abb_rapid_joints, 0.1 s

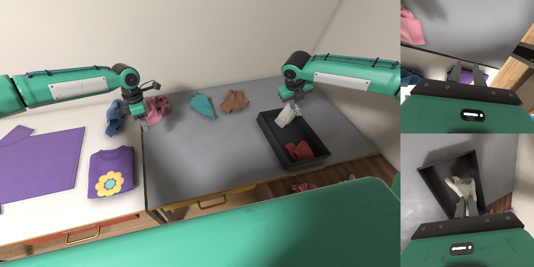R joints 90 66 -106 98 69 -89 40, 557 -518 983, -4 -39 -92, -8 -92 39, 8. L joints 89 27 -107 86 102 -77 -22, 596 109 962, -20 -5 -98, -96 -20 20, 29. Torso joints 725. Base. Head -12 54. Camera 128 -17 1506, 57 -12 -81, -21 -98 0
T_ROB_R: MoveAbsJ [89.9,66.2,-106.0,98.3,69.2,-88.8,40.4], vmax, fine, tool0;
T_ROB_R: g_MoveTo 7.5;
T_ROB_L: MoveAbsJ [89.4,27.0,-106.5,86.3,101.9,-76.8,-21.7], vmax, fine, tool0;
T_ROB_L: g_MoveTo 28.6;
Set_torso [725.3];
Set_base [0.0,0.0,0.0];
Set_head [-12.1,53.9];

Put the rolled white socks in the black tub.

T_ROB_R: MoveAbsJ [88.4,65.2,-106.3,95.8,68.9,-89.2,43.6], vmax, fine, tool0;
T_ROB_R: g_MoveTo 5.0;
T_ROB_L: MoveAbsJ [89.4,27.1,-106.5,86.3,101.9,-76.8,-21.8], vmax, fine, tool0;
